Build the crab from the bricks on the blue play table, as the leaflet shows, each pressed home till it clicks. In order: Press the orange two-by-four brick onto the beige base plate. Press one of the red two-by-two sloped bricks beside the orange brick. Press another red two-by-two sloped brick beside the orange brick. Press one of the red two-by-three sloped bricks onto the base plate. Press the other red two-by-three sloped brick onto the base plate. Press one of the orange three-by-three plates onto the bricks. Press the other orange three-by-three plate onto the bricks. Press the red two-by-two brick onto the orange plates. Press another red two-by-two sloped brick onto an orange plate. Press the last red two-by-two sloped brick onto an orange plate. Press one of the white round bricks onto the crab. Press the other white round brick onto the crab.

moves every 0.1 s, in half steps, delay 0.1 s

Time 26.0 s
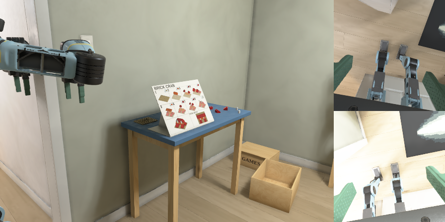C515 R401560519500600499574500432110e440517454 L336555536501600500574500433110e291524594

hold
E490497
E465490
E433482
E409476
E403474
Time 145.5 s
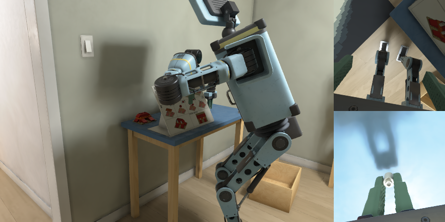C515 R581616704500600500568500574015e635507711 L534567555500600500516500599110e505541490

R374496458
R377494455500502500500
R379492454500504500500
R381490451
R381488445499502501500e387534494
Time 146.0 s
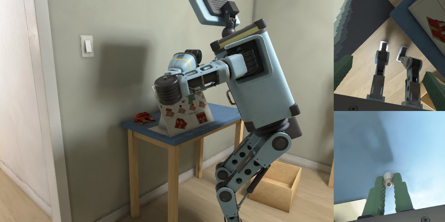C515 R547615693501600500570499571015e609521718 L534567555500600500516500599110e505541490

R384486442
R384484439501502501500
R389484436
R388482432500502500500
R391478429e390510451
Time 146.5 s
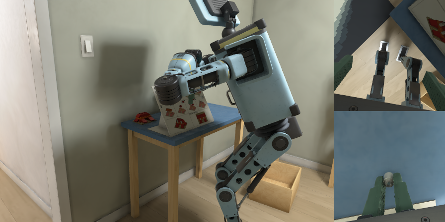C515 R515611676500600500571499570015e577530713 L534567555500600500516500599110e505541490

R395474425e394500443
R400474422
R403476419499498501500
R409482419
R423492427500498500500
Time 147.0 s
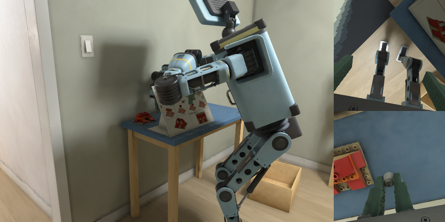C515 R486605656501600500571500570015e549531696 L534567555500600500516500599110e505541490

R449504446501496501500
R472512468
R490510488
R497504497
hold
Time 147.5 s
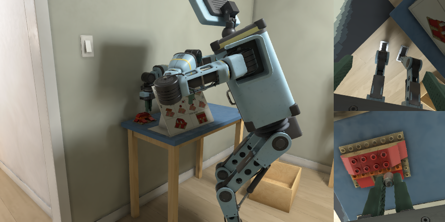C515 R474606643500600500570500572015e537534683 L534567555500600500516500599110e505541490

hold
R501510501
R501518501
R500520503
R497518503
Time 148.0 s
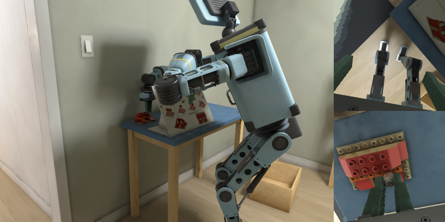C515 R474608643500600500570500571015e538535683 L534567555500600500516500599110e505541490

R497516503
R499512501
R499510501e496498496
R499512501
R499512501
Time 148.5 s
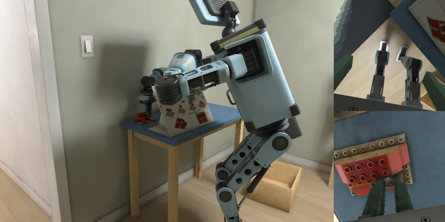C515 R473612644500600500570500572015e537536682 L534567555500600500516500599110e505541490

R500518500
R500518500501498499500
hold
hold
R500508500
R500500500
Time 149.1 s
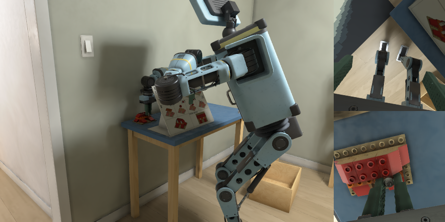C515 R473612644500600501569499572015e537536681 L534567555500600500516500599110e505541490

R500496500
R501494499
R500496500
R499502501
R497506500
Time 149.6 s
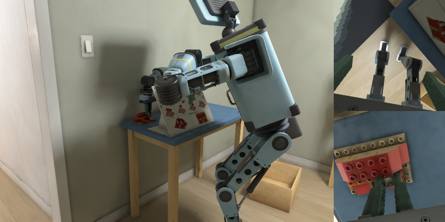C515 R473611644501600501569499572015e537536681 L534567555500600500516500599110e505541490

R497510500
R500512500
R501514501
hold
hold
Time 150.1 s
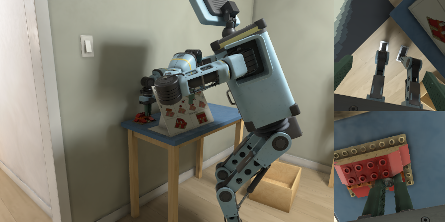C515 R473613644500600501569499572015e537537681 L534567555500600500516500599110e505541490

R500506500
R500502500
hold
R500500500500500500510
R500500500500500500508
hold
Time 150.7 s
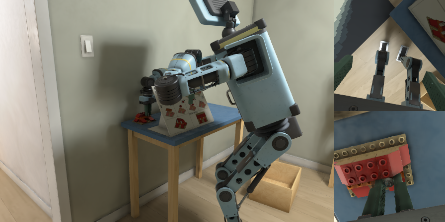C515 R473613644500600501569499572021e537537681 L534567555500600500516500599110e505541490

hold
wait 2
R500486500
R502470504
R506454520
R519454538
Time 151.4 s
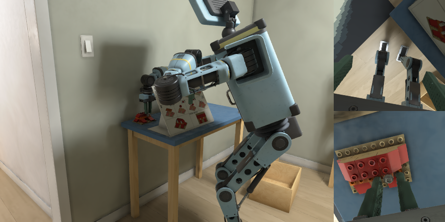C515 R473608644500600501569499572023e537535682 L534567555500600500516500599110e505541490

R545486560e545482560
R573524575500500500503e567496572
R588540578e580504573
R594536573500500500503e585502567
R599532567e589498563
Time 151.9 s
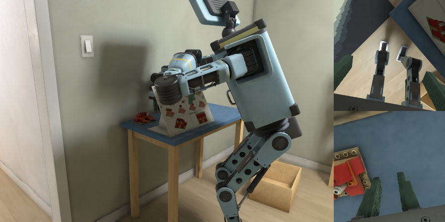C515 R490609662500600501569499572029e551532698 L534567555500600500516500599110e505541490

R603526562499498499503
R606522559
R608518555
R610516552
R613512549
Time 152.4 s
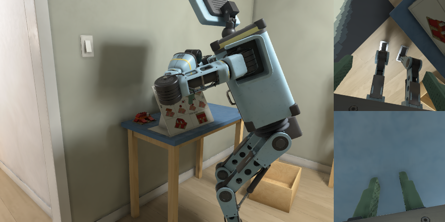C515 R519616679500600500569500573032e578531713 L534567555500600500516500599110e505542490

R614510545
R616508541
R618504538
R617500534
R618500529
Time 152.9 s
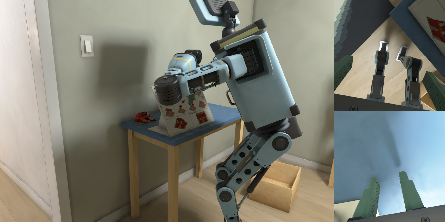C515 R551617690500600500569500573032e607522718 L534567555500600500516500599110e505542490

R620498528500498500500e601452480
R621496524
R622494519
R625494514
R623492512e578440453
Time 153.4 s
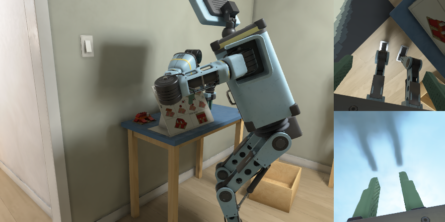C515 R585616697500600500568500573032e634508711 L534567555500600500516500599110e505542490

R622490508e571442449
R625490502e558440448
R624490497e544440448
R620492493e534446452
R614494487e527456457
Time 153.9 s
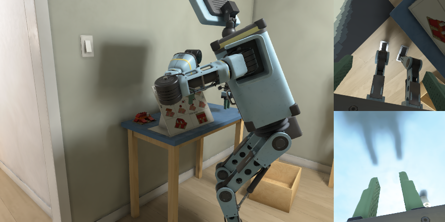C515 R618613697500600500568500573032e652491698 L534567555500600500516500599110e505541490

R600498485e522468465
R570504487e515486478
R539508490e511500488
R517506497e507504496
hold
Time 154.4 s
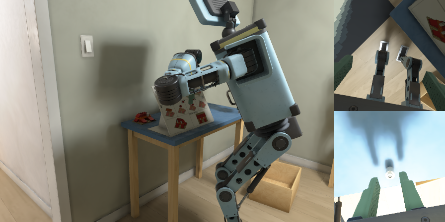C515 R638614694500600500568500573032e657484689 L534567555500600500516500599110e505542490

hold
R500502500500498500500
hold
R500500500
R500500500
R499510501
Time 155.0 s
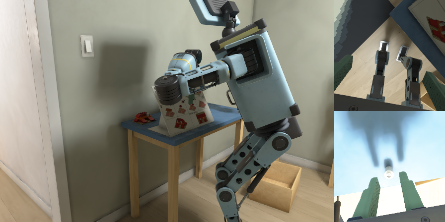C515 R638614694500600500567500574032e658485689 L534567555500600500516500599110e505541490

R500520503
R500524503
R500522500
R499516499
R500508500
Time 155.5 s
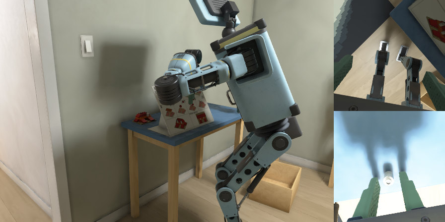C515 R638619694500600500567500574032e659490690 L534567555500600500516500599110e505541490

R500504500
hold
R500500500
R500500500500500500469
hold
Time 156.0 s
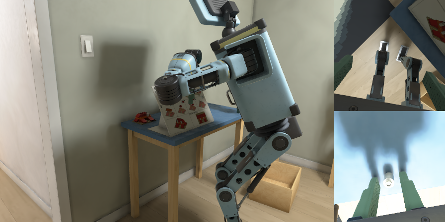C515 R638620694500600500568500574032e660491691 L534567555500600500516500599110e505541490

hold
hold
hold
hold
R493488502500504500500
R479476505500506500500
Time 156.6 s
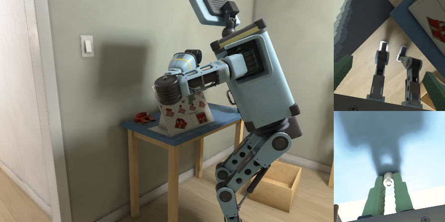C515 R638620695500600500568500574015e660491691 L534567555500600500516500599110e505541490

R448474511500508500500
R414478518500510500500
R393486523500510500500e471520533
R380494522500508500500e466538542
R373500520500506500500e460550548
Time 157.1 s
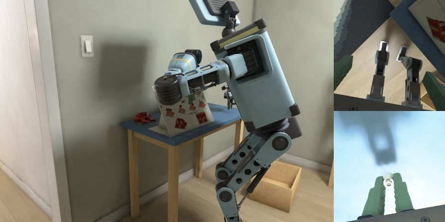C515 R618614699500600500574500568015e654490695 L534567555500600500516500599110e505541490

R375502516500504500500e453554549
R372504510500504500500e439556553
R374504505e432560548
R374502496501502501500
R374500491
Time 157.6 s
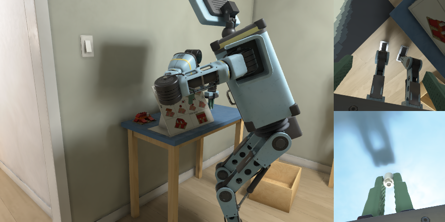C515 R583615702501600500576499565015e639505709 L534567555500600500516500599110e505542490

R376500482
R378498475
R379494465
R380492458500498500500
R386490452
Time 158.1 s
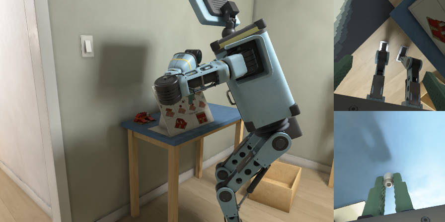C515 R549614695500600500576499565015e614519717 L534567555500600500516500599110e505542490

R388490446499498501500e392532494
R389488439499496501500
R391484435
R395486431500498500500
R396484429500496500500
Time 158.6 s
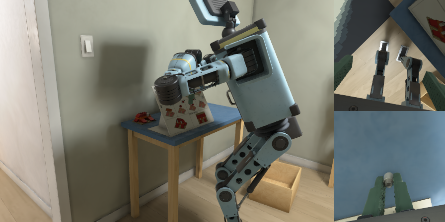C515 R518611678500600500575500567015e584528715 L534567555500600500516500599110e505542490

R401482428
R403480425500498500500e401508447
R403478422501496501500e401502439
R403478419e406504430
R404482418500496500500e412504422
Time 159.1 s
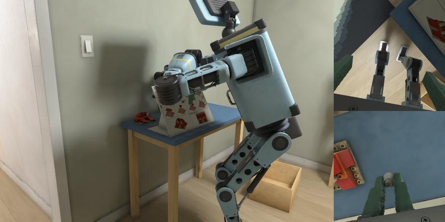C515 R491606658501600500572499569015e555532701 L534567555500600500516500599110e505542490

R406486416499496501500e416502414
R415494424501496501500e427504411
R425502431501496501500e440506412
R445510451499496501500
R470516471499496501500
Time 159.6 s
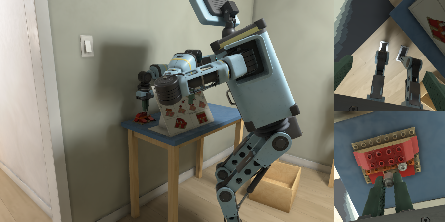C515 R468604637501600500570499572015e533533677 L534567555500600500516500599110e505541490

R487510490
hold
hold
R500502500
hold
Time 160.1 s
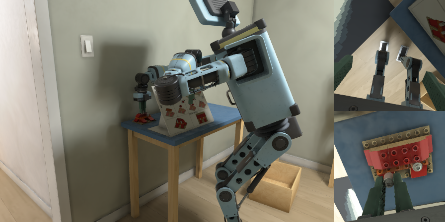C515 R465606635500600500569500572015e531534672 L534567555500600500516500599110e505542490

hold
R500508500
R500518500
R499520501
R497518503503500500500
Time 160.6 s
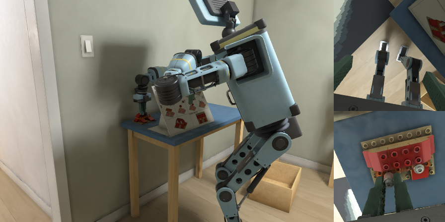C515 R465608635501600500569500572015e531536671 L534567555500600500516500599110e505542490

R497514503
R499512501
R499512501
R499512501
R499514501
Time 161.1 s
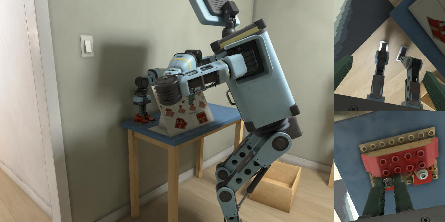C515 R464612635501600501569499572015e530537669 L534567555500600500516500599110e505542490

R500514500
R500512500
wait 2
R500508500
R500504500
R500502500
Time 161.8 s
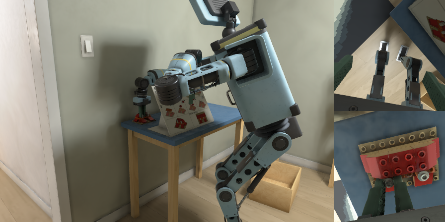C515 R464613635500600501569499572015e530538669 L534567555500600500516500599110e505542490

R500502500500500500510
R500502500500500500508
hold
R500498500
hold
hold
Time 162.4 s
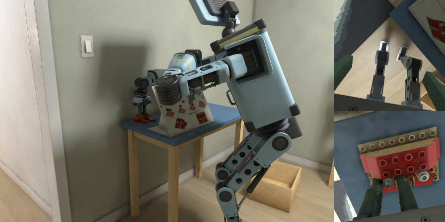C515 R464613635500600501569499572023e530538669 L534567555500600500516500599110e505542490

hold
R501466501
R504430504e503460525
R519410518e512450545
R536412534500500500529e526454563
R551418551e540456577
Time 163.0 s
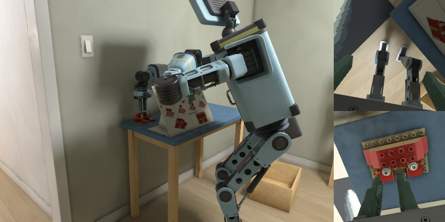C515 R466600637500600501569499572023e532531675 L534567555500600500516500599110e505541490

R562432559499500499540
R567454563499500499535
R568478565499500499540
R565494565499500499535
R561498561
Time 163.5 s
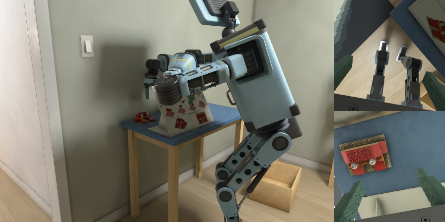C515 R482585653500600500569500572090e546524695 L534567555500600500516500599110e505542490

R548500545
R532502530
R515502514
hold
hold
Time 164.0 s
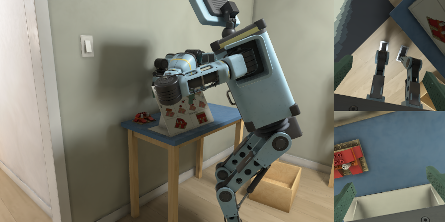C515 R493585663500600500569500572110e558523705 L534567555500600500516500599110e505542490

hold
hold
hold
hold
hold
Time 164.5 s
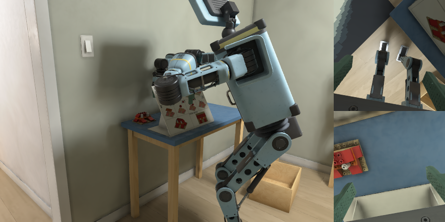C515 R493585663500600500569500572110e558523705 L534567555500600500516500599110e505542490

hold
hold
hold
hold
hold
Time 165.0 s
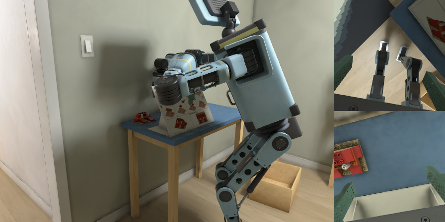C515 R493585663500600500569500572110e558523705 L534567555500600500516500599110e505542490

done
